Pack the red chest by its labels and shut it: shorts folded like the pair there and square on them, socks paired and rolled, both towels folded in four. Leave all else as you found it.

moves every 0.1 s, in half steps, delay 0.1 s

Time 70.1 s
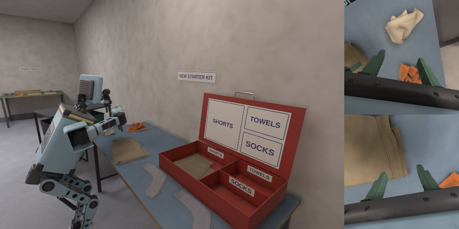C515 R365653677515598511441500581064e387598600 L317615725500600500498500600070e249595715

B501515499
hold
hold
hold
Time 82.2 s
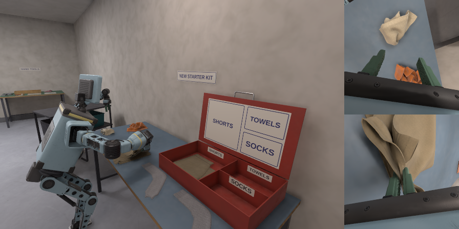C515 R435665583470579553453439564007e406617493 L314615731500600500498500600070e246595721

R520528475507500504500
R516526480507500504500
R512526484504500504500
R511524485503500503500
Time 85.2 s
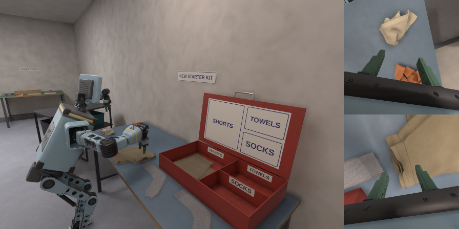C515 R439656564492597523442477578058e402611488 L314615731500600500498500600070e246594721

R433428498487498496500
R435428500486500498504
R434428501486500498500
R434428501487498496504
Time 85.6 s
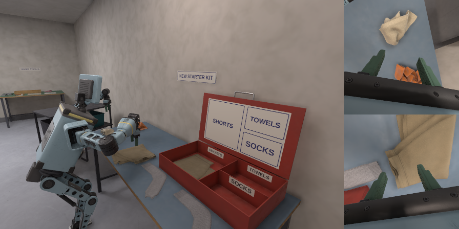C515 R424639564496599513441488580066e403607489 L314615731500600500498500600070e246594721

R434428501487498496500e515464531
R438434500487498496500
R462458500491500498500
R487486499496500502500
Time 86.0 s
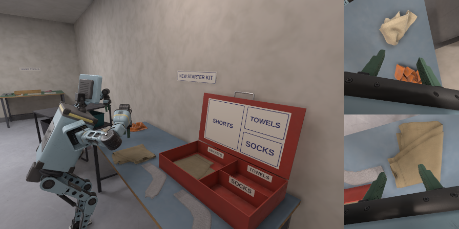C515 R410624564500600503441498581070e406600494 L314615731500600500498500600070e246595721

R500500500
hold
hold
hold
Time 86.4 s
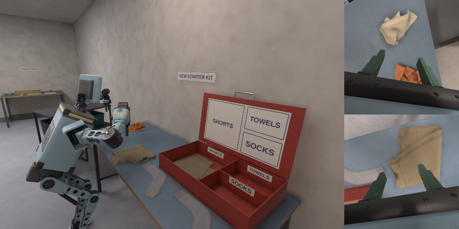C515 R407620564500600500441500581070e406599496 L314615731500600500498500600070e246595721

B500498500
B499493500
B499487500
B499480500
B498475501
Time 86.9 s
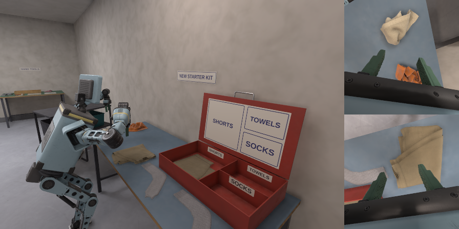C515 R407620563500600500441500581070e408599493 L315615730500600500498500600070e247595719

B497471501
B497468501
B497467500
B497467500
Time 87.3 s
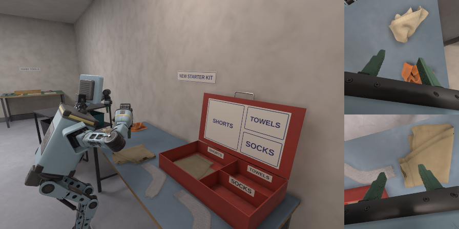C515 R413620553500600500441500580070e415599483 L321615719500600500498500600070e253595708

B498469501
B498473501
B498478500
B499484500
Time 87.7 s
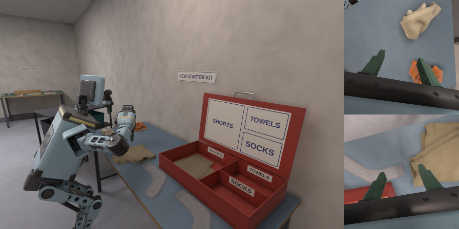C515 R422620540500600500440500580070e422599471 L329615706500600500498500600070e260595696

B499491500
hold
hold
hold
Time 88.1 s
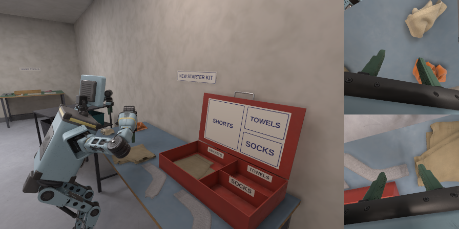C515 R424620535500600500440500580070e424599467 L332615702500600500498500600070e263595692

hold
hold
hold
hold
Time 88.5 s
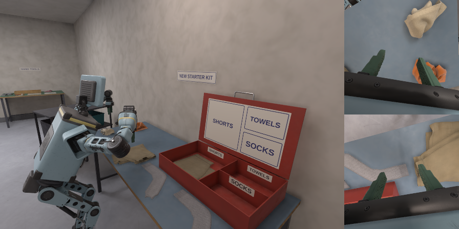C515 R424620536500600500440500580070e424599468 L331615702500600500498500600070e263595692

R491506513 L518506487500516500500
R481514526499500499497 L539512473500530500500
R477516531 L547516470500534500500
R477514531 L547516470500536500497
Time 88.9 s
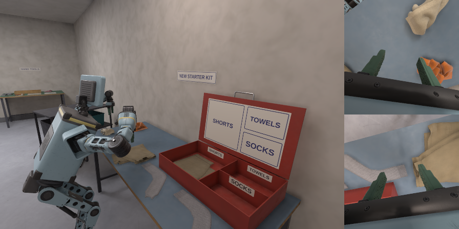C515 R422622539501600499440501580068e425599470 L335616699500600500509500600070e266594693

R477514531499500499500 L544516467500536500500
R477516531 L544516467500536500500
R477516531 L544514470500536500500
R477516531 L544514470500534500500e537490499
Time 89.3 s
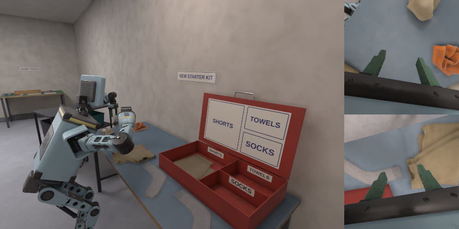C515 R417625545502600498441502580067e429598476 L345620692500600500536500593067e274594693

R479514529499500499500 L544514470500534500500
R477514528499500499497 L544514470500536500497
R477514531 L545516468501534499500
R477514531499500499500e510490536 L544516470501534499500
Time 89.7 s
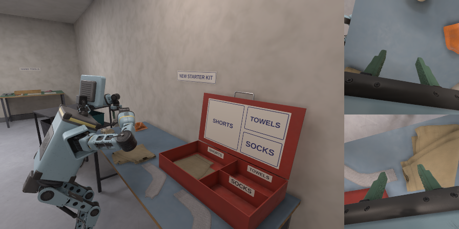C515 R412628552502600498440503580064e432598484 L355623686500600500560500580064e283593693

R477516531e509488538 L544514470500536500500
R477514531 L544514470500534500500
R479514529499500501500 L545516468500534500500
R479516529497502500497 L544516470500536500500
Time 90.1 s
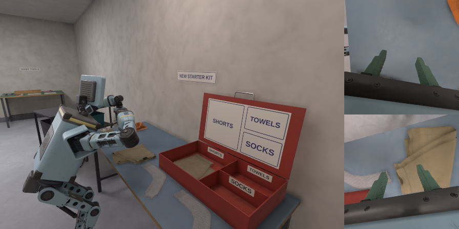C515 R407632559503600497440504580064e434596492 L365626679500600500579500562064e293593692

R477516531 L544514470500536500500
R477514531 L544516470499534499500
R480516531499500499500 L542518463500536497500e538502489
R483520530 L541522459500536497500e535506489
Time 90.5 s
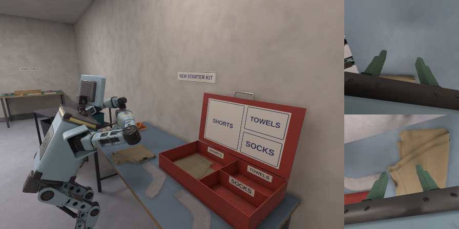C515 R402635566503600495441505581061e435595502 L375630672500600500592500538064e303595690

R483520530 L539524457498536496500e535510489
R483520530 L538526459498536496497e536510487
R481518532500500497500 L541524459500536497500
R481520532 L539526457500538497500
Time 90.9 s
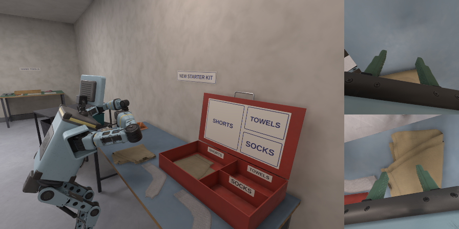C515 R398639572503600495441506581061e436596511 L383634664502600499599498514064e311596687

R481520532499500499500 L539524457498538496500
R483520530 L539524457498536496500
R483520530 L539526457498536496500
R483520530499500499500 L541524459500536497500
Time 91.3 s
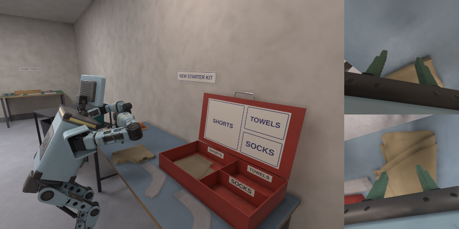C515 R393644580504600494441508581061e435597521 L393641654504600497598496482061e321599683

R481520532 L539524457500538497500e536508476
R481520532 L539524457500536494500
R481520532 L539526457500536494500
R483520530499500499500 L539526457498538496500
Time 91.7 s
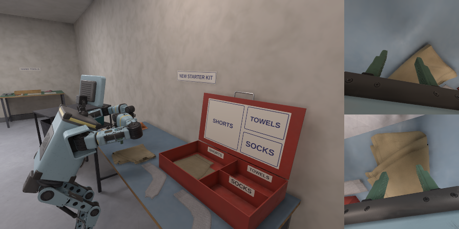C515 R389648587505600493441509580061e434599531 L402646645505600496589493455061e329602678

R483520530 L539524460500536497500
R481520532 L541524459500536497500
R481520532e487502534 L539526457498536496500
R484518529499498499500 L537522460498534496500
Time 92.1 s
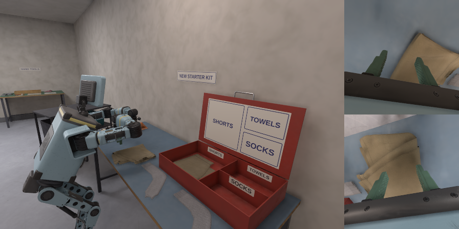C515 R385653594505600492441510580061e431601539 L411652635506600493573491432061e338606670

R489512517 L522514476500522497500
R496506504500500500500 L507506493
hold
hold
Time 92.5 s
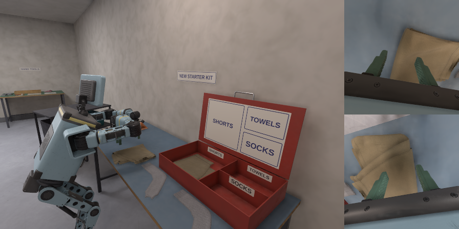C515 R383655598506599491441511580061e429601544 L416655630506599492560490421061e343607666

L500500500
hold
R500510503 L503510497
R500528506 L507528493
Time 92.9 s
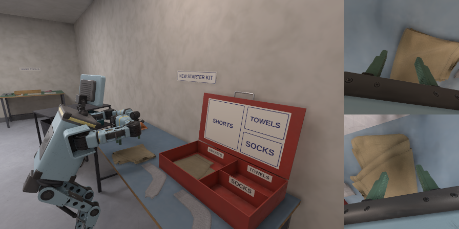C515 R383655598506599491441510580061e429601544 L416655630506599492560490421061e342607666

R502542507 L511544491500502500500
R502546507 L514546491
R502546507 L514544491
R500544508 L511544488500502500500e507516490
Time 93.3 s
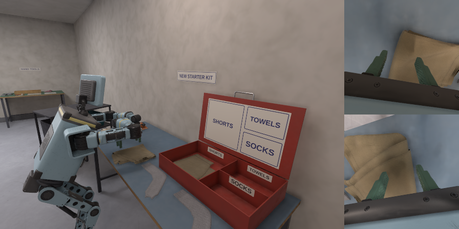C515 R383664599506599491441511580061e429606545 L419664628506599492559490420061e344612664

R500542506 L508542491
R500534503 L504534498
R501530501e500508500 L501530499
R500530500 L500530500
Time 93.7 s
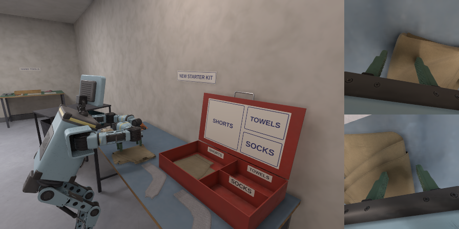C515 R383673600506599491441511580061e429612546 L420673627506599492559490420061e346616662

R500530500 L500528500
R500530500 L500530500
R500522500 L500522500
R500510500 L500510500
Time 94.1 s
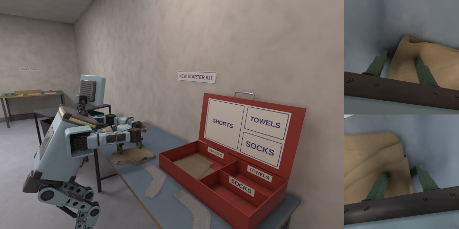C515 R383679600506599491441511580061e428614547 L420679627506599492559490420061e346619661

R500510500500500500500
hold
hold
R503510497500500500494 L501504499500500500494
R503510494499500499488 L503504497500500500488
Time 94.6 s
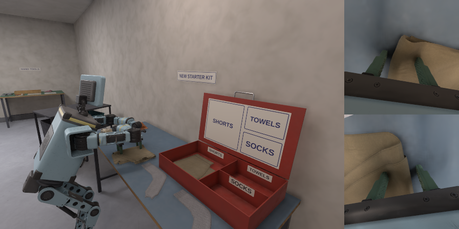C515 R383679600506599492441510580061e428615547 L420679627506599491559489420060e346620661

R504510493 L504504496500500500500
R505508494497500500494 L504504496500500500494
R505508491 L504504496497500500500
R504508493500500500493 L504504496497500500494
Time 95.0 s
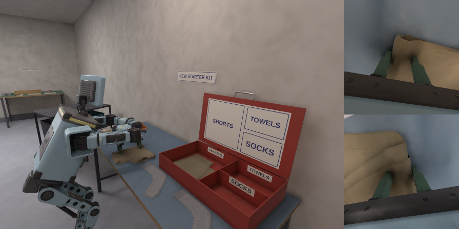C515 R384679599507599490441512580043e429614546 L421679625507599491558488420043e346620660

R505508494 L504504496
R504510496499500501494 L504504496500500500494
R504508493 L504504496
R504508493499500501493 L505504494500500500493
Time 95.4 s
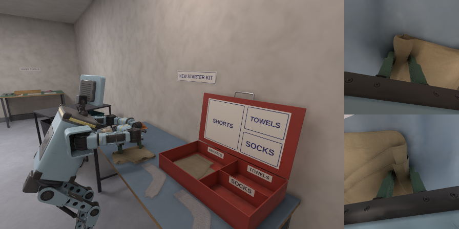C515 R385679598508599490442513580032e429614546 L422679624508599489559487420032e346620660

R505510491499500499500 L505504494
R507510490499500499490 L505504494499500499490
R507508490499500501490 L505504494499500499490
R505512488499500501490 L505508494500500500491
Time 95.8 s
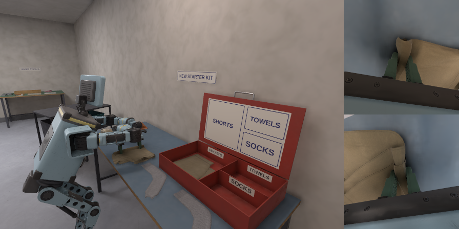C515 R385678598509599489442514580020e429614545 L423679623508599489558486420018e347620659

R505512491499500501490 L505506494501500501491
R504512493499500501492 L501510499501500501494
R503512494499500501493 L501510501500500500494
R501514493499500501494 L503510503500500500495
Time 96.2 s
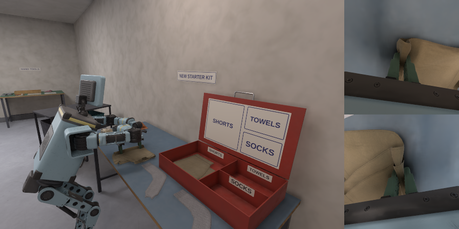C515 R386678597509599490442513580012e430614544 L423678622509599489558486420010e348620658

R500514494497500500494 L501510501501500501495
R500514494496500502494 L501510501501498501495
hold
L501510501500500500500
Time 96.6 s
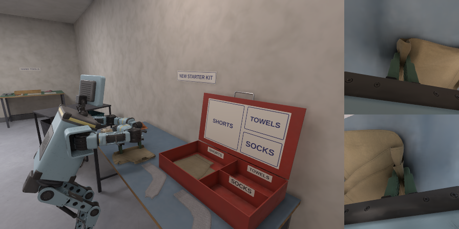C515 R386678597509599489442514580011e430614544 L423678622508599489559486420010e348620658

R501512493 L501508501
R504498490502500504500 L504494498503500503500
R507484487503500506500 L507480495506500505500
R507474487506500505500 L509470490507500504500
R505466488506500505500 L508464491506500503500
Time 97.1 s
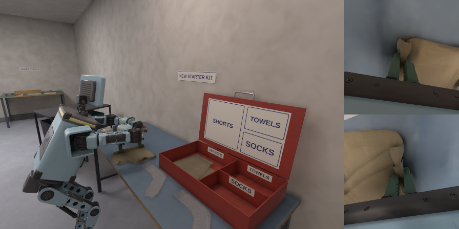C515 R387676596507599491441512580010e431613541 L424676622506599490559488420010e349619657

R505464491504500504500 L507462493506500503500
R505464491504498504500 L505464491507500504500e515470478
R507464490506500505500e507478474 L505466491506500505500e515468475
R507464490506500505500 L507466490506500505500
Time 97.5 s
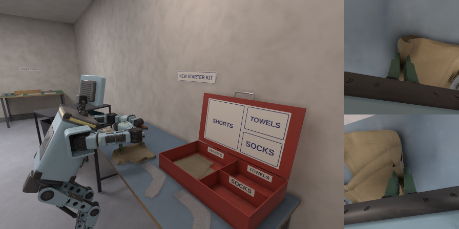C515 R388669593504600495441506580010e433610536 L425668620504600495559494419009e352613652

R505464491504500504500 L508464491507500504500
R504468493504500504500 L507468493506500503500
R503480497 L504480496
R501494499 L500494500501500501500
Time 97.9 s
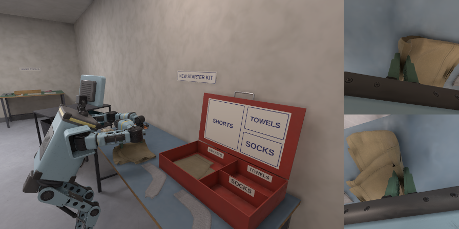C515 R390662592501600499441502581010e434606530 L427662618501600499559499419009e355608647

R500500500 L499500501
hold
hold
R501468499500496500500 L499468501500496500500
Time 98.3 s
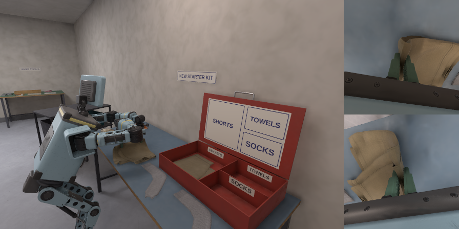C515 R390660591500600500441500581010e435606529 L427660618500600500559500419009e355608646

R504436496500494500500 L499436504500492500500
R505424494500494500500 L497422506500492500500
R505424494500492500500 L496424504500494500500
R505424494500492500500e494458492 L497426506500492500500
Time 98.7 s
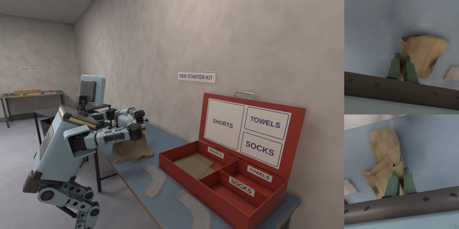C515 R391647590500600500437500578010e434600528 L426647618500600500563500422009e355602646

R505428494500492500500e493458490 L496428507500492500500e500456492
R507442495501488499500e494468492 L495440509501488499500e489462500
R511456497501484496500 L492454514504484496500
R514462497501482496500 L492464517503482494500
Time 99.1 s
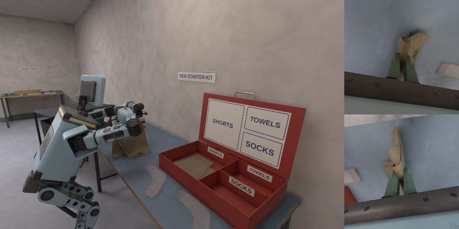C515 R392633589501600501431500572010e433592526 L425632620501600501569500428009e354593645

R513462498503482494500 L492462517503482494500
R511464497503482494500 L491464516504482496500
R511462497503482494500e494468483 L491462516504482496500
R513462498503482494500e491460481 L489462517501482496500
